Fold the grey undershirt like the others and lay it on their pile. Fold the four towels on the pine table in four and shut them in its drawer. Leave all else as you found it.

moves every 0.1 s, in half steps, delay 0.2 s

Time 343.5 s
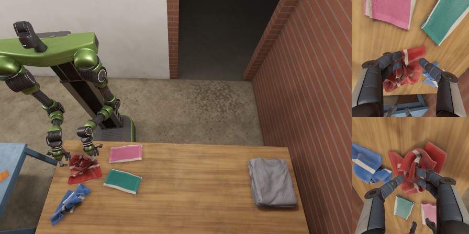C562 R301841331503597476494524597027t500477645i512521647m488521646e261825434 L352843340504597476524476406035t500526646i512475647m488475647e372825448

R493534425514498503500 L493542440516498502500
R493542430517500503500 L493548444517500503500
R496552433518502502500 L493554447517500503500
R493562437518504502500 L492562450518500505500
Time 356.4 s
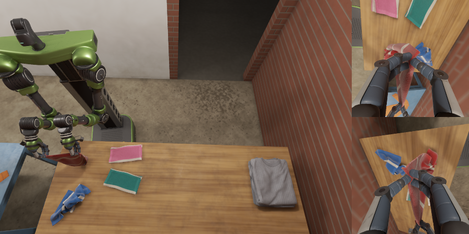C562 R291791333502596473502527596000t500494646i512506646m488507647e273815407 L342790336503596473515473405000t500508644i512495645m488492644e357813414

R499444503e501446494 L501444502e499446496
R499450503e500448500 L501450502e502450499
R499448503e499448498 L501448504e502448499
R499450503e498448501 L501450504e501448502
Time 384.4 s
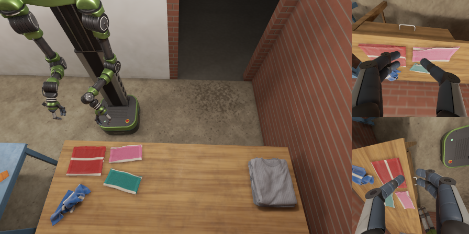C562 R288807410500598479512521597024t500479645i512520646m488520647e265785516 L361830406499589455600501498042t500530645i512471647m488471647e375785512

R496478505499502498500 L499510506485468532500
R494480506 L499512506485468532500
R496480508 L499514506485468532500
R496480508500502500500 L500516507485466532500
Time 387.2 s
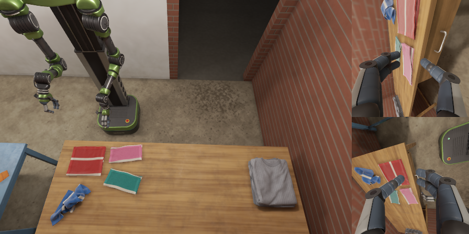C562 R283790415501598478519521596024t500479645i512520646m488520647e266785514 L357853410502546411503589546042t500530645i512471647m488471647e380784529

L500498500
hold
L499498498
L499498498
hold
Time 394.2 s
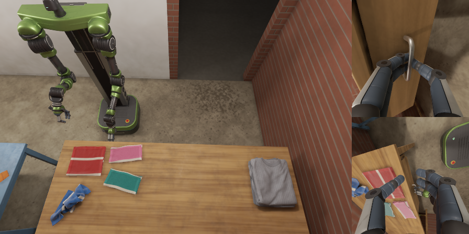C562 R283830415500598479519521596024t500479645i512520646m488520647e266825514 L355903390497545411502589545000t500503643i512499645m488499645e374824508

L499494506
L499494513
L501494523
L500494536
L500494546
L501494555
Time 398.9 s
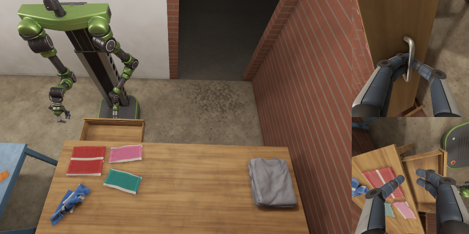C562 R283830415500598479519521596024t500479645i512520646m488520647e266825514 L357903450498545411502589545000t500503643i512500645m488500645e401815550

L498494518
L498494518
L498494518
L498494518
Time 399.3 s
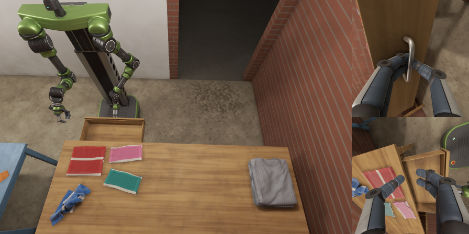C562 R283830415500598479519521596024t500479645i512520646m488520647e266825514 L357903453498545411502589545000t500503643i512500645m488500645e404814550

L498494518
L497494517
L498494518
L498496518
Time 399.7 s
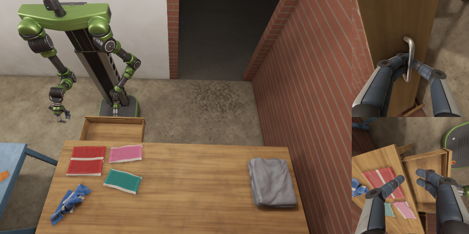C562 R284830415500598479519521596024t500479645i512520646m488520647e266825514 L357903455498545411502589545000t500503643i512500645m488500645e407814549

L498496518
L497494517
L497494517
L498494518
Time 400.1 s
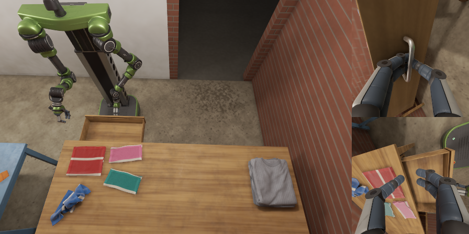C562 R284830415500598479519521596024t500479645i512520646m488520647e266825514 L357903458498545411502589545000t500503643i512500645m488500645e410813548

L498496518
L498496518
L498494518
L498494518
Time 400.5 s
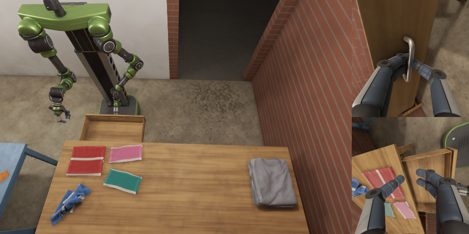C562 R284830415500598479519521596024t500479645i512520646m488520647e266825514 L358903460498545411502589545000t500503643i512500645m488500645e413812546

L498494518
L497496517
L497496517
L497496517
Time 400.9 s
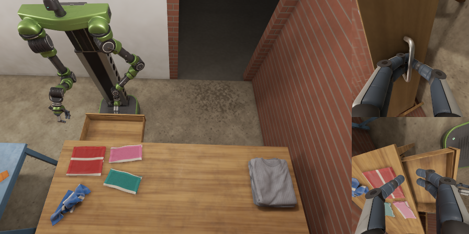C562 R284830415500598479519521596024t500479645i512520646m488520647e266825514 L358903463498545411502589545000t500503643i512500645m488500645e416812543

L498494518
L498494518
L498494518
L497496517
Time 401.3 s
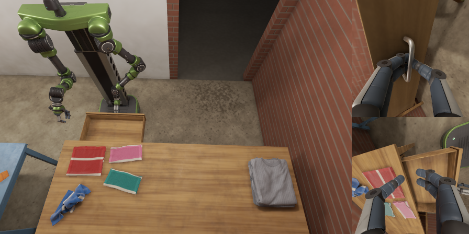C562 R284830415500598479519521596024t500479645i512520646m488520647e266825514 L358903465498545411502589545000t500503643i512500645m488500645e420811539

L497496517
hold
L498494508
hold
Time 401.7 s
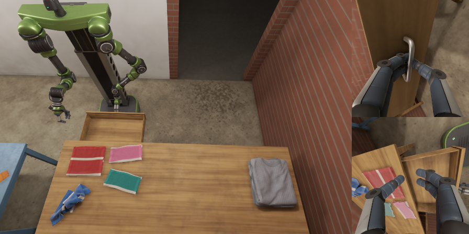C562 R284830415500598479519521596024t500479645i512520646m488520647e266825514 L358903467498545411502589545000t500503643i512500645m488500645e423811535

hold
Lt500485492i500509495m500509494
Lt500497499i500500499m500500499
Lt500508502i500492502m500491502
Lt500517502i500484502m500484502
Lt500522501i500481501m500484501
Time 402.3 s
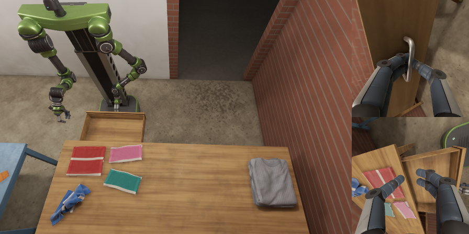C562 R283830415500598479519521596024t500479645i512520646m488520647e266825514 L358903468498545411502589545000t500504643i512499645m488499645e423810533

Lm500485501
Lt500507500i500491500
Li500493501m500492500
Lt500498500i500493501m500492500
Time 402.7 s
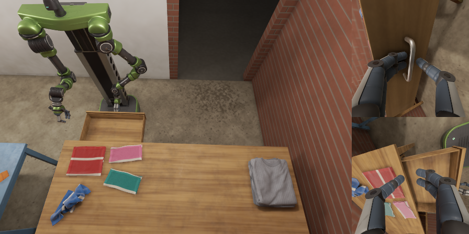C562 R283830415500598479519521596024t500479645i512520646m488520647e266825514 L358903468497545411502589545023t500524645i512483646m488484646e424810533

hold
Li500493501m500493501
Li500494502
Lm500495502
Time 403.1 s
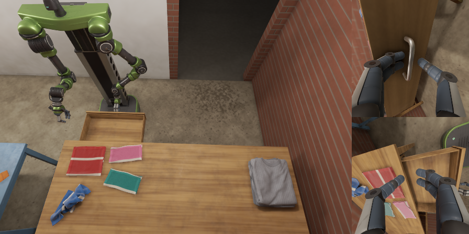C562 R283830415500598479519521596024t500479645i512520646m488520647e266825514 L358903468497545411502589545028t500524645i512479646m488479645e424810533

Li500495502
hold
Lm500498501
L498498501i500497501
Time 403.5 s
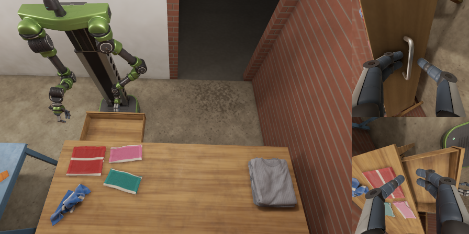C562 R283830415500598478519521596024t500479645i512520646m488520647e266825514 L358903468497545411502589545031t500524645i512476647m488476647e424810533

L497496514m500499501
L499490527i500498501
L500484539i500501500m500502500
L503474539501500502500i500503499m500503499
L499458527504498502500
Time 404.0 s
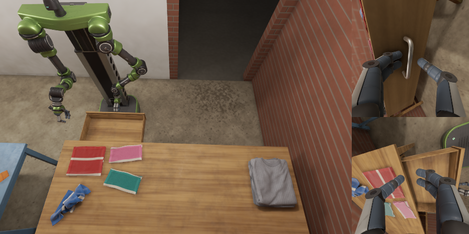C562 R283830415500598478519521596024t500479645i512520646m488520647e266825514 L357902470497545411502589545033t500524645i512474648m488474648e426810528

L498440511508494502500
L493418500514492503500
L491402494515492504500i500501500
L488398489516490506500
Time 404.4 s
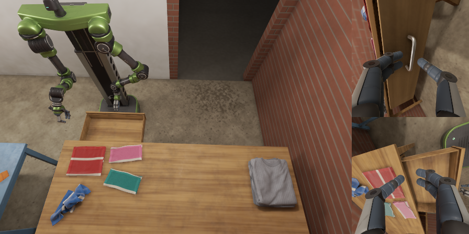C562 R284830415500598479519521596024t500479645i512520646m488520647e266825514 L358896475498547412500588547030t500524645i512476647m488477647e431807517

L487404485516488509500
L486414476517484515500
L488424467516480520500
L487430456517476525500
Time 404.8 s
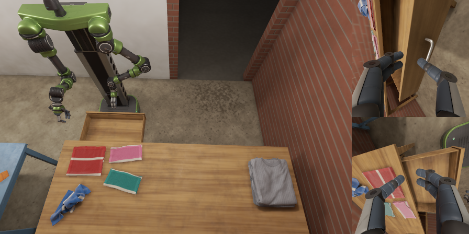C562 R284830415500598479519521596024t500479645i512520646m488520647e266825514 L356880473501556417494583556030t500524645i512477647m488477647e433804534

L486434447516474528500
L487436439518474526500
L487440431518476526500
L487448427518476526500
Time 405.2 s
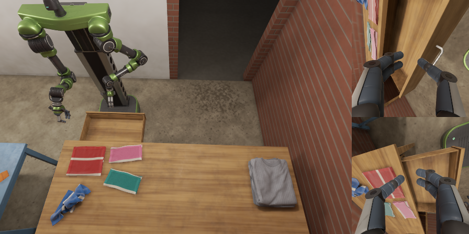C562 R283830415500598479519521596024t500479645i512520646m488520647e266825514 L354868467503565424476574562030t500524645i512477647m488477647e420805554

L487454424518476526500
L487464424518476526500
L488470426518474526500
L488480429518472524500
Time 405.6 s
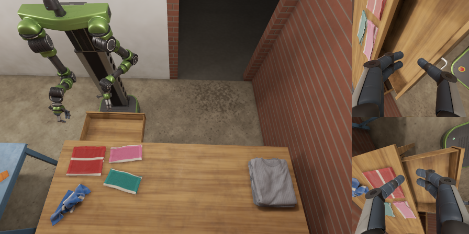C562 R283830415500598478519521596024t500479645i512520646m488520647e266825514 L352859455503573432456562565029t500524645i512477647m488477647e399812558

L487486431521470520500
L485490431521470517500
L483490432522470514500
L485490431522470514500
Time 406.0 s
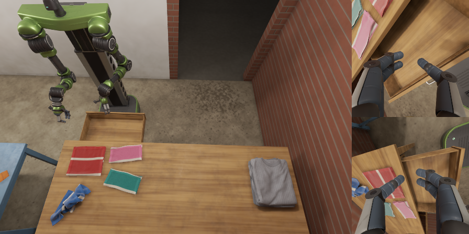C562 R283830415500598479519521596024t500479645i512520646m488520647e266825514 L350855443502581441438547562029t500524645i512477647m488477647e386820545

L485492431522470514500
L483492429522468514500
L483492429522468514500
L483492429522470514500
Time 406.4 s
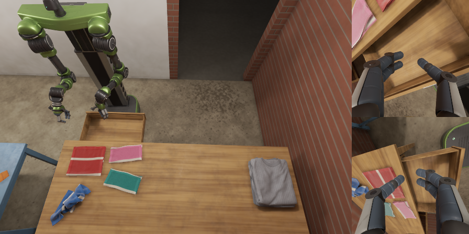C562 R283830415500598479519521596024t500479645i512520646m488520647e266825514 L347854431504588453424533555029t500524645i512477647m488477647e379824528

L485494428520470515500
L486494432519472514500
L485496438518474512500
L487496446515478512500
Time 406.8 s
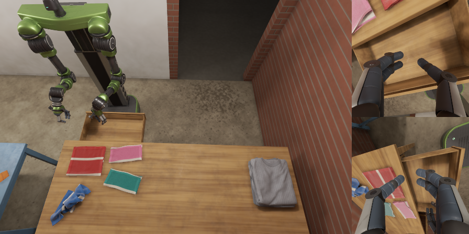C562 R283830415500598479519521596024t500479645i512520646m488520647e266825514 L344853419504594465412520544029t500524645i512477647m488477647e375825510

L490498453514480510500
L491498462511484509500
L493498468507488507500
L495496482503492505500
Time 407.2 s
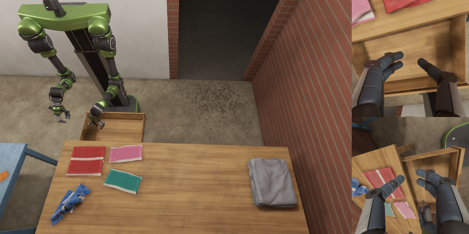C562 R283830415500598479519521596024t500479645i512520646m488520647e266825514 L342853409502597476406510532029t500524645i512477647m488477647e373823498

L497498492501496502500
hold
hold
L501498502
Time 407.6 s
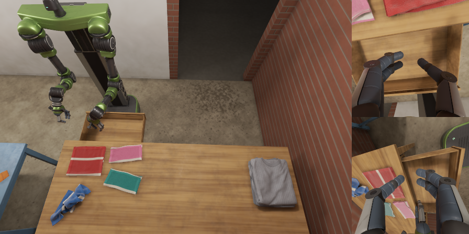C562 R283830415500598479519521596024t500479645i512520646m488520647e266825514 L341852405500598479404505527029t500524645i512477647m488477647e372822493

hold
hold
L502500503
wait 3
B501500500
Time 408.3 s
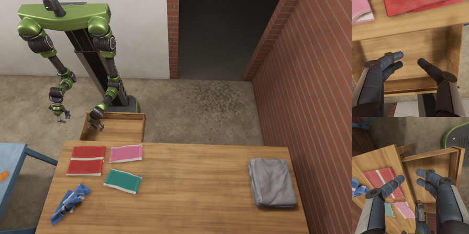C562 R283830415500598479519521596024t500479645i512520646m488520647e266825514 L341853405500598479404506527029t500524645i512477647m488477647e372822493

B505504500
B512510500
B522517500
B530524500
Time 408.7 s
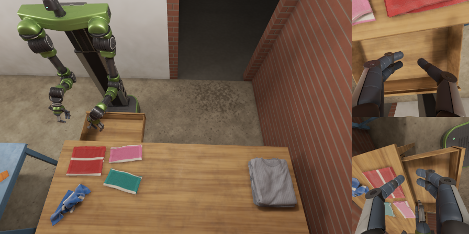C562 R284830414501598478519521596024t500479645i512520646m488520647e266825513 L341852404500598479404506527029t500524645i512477647m488477647e373822493

B538531500
B544536500
B549540500
B552542500
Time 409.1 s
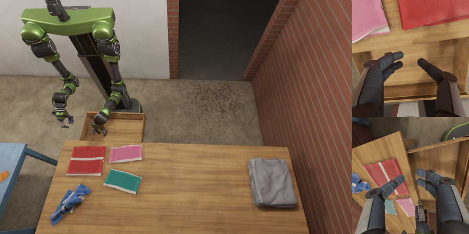C562 R295830401501598478519521596024t500479645i512520646m488520647e276825502 L353852391500598479404506527029t500524645i512477647m488477647e382822482

B554544500
B555544500
B553543500
B550540500
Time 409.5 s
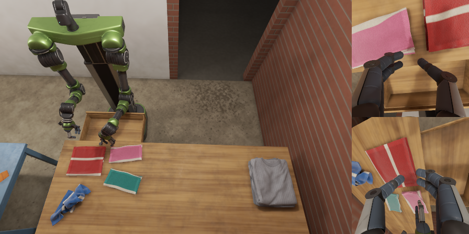C562 R313830379500598479519521596024t500479645i512520646m488520647e293825481 L371853370500598479404506527029t500524645i512477647m488477647e400822461

B545537500
B540532500
B532527500
B524520500
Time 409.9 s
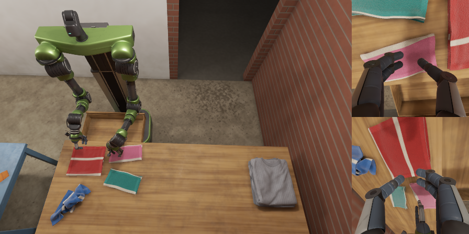C562 R330830359500598479519521596024t500479645i512520646m488520647e311825461 L388853350500598479404505527029t500524645i512477647m488477647e417822440

B516513500
hold
hold
hold
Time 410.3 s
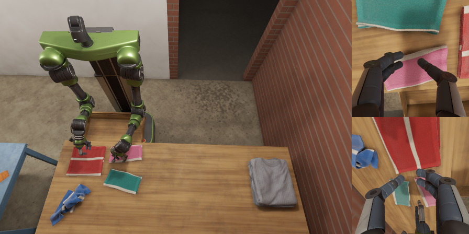C562 R338830350500598479519521596024t500479645i512520646m488520647e320825451 L396853341500598479404505527029t500524645i512477647m488477647e426822430

hold
hold
hold
hold
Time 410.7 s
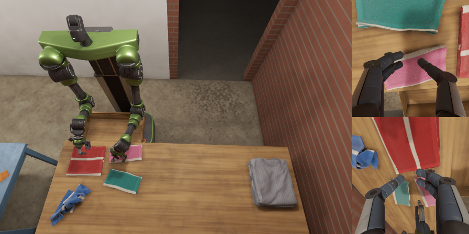C562 R337830351501598478519521596024t500479645i512520646m488520647e320825450 L395852342500598479404506527029t500524645i512477647m488477647e426822430

hold
hold
L500498490502500499500t500505500i500495500m500496500
L503502472503500501500t500513500i500487500m500487500
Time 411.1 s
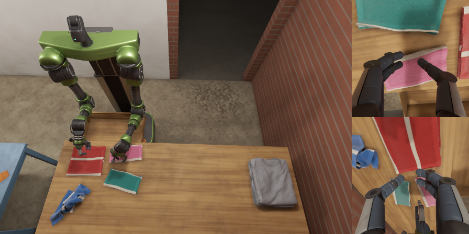C562 R337830351500598479519521596024t500479645i512520646m488520647e320825450 L395853341500598479404506527029t500524645i512477647m488477647e426822429

L507504449507498500500t500518500i500482500m500482500
L508510437508498502500
L508512429510498500500t500508500
L507516428510500500500
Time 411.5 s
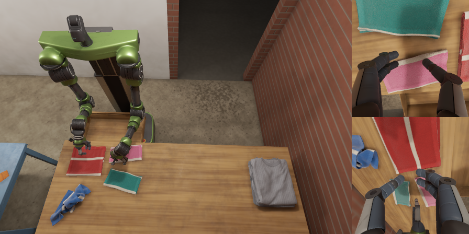C562 R337830351500598479519521596024t500479645i512520646m488520647e320825450 L396853336500598482404505526056t500537645i512465647m488465647e426821425

L508520429509498499500m500499500
L508522429509498499500
L507526432510498500500
L507526435510498500500
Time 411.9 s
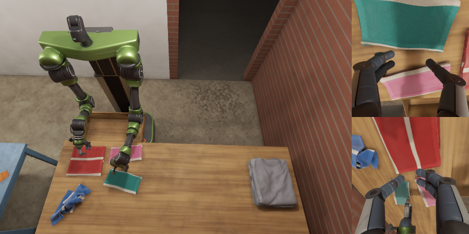C562 R337830351500598479519521596024t500479645i512520646m488520647e320825450 L397857323500599488403503526066t500542645i512459647m488459647e425815411

L506532438512498499500
L506536441512498499500
L505536451510500500500
L503530462508500502500
